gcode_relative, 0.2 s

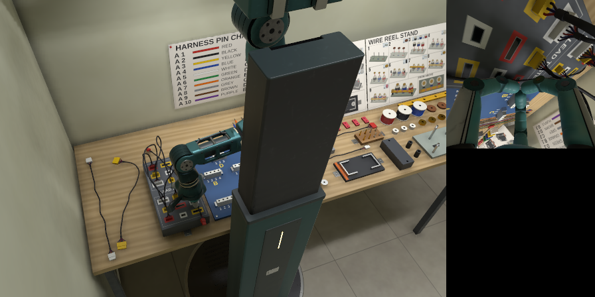R 122 182 841, 48 -12 -87, 87 1 49, 5, tips 0 -11 137, 9 5 136, -9 5 137. Base. Camera -630 386 1924, 61 -26 -75, -38 -93 2

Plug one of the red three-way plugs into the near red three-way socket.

G91 G1 X2.2 Y0.0 Z-0.2 A0.1 B-0.3 C0.0 S4.6
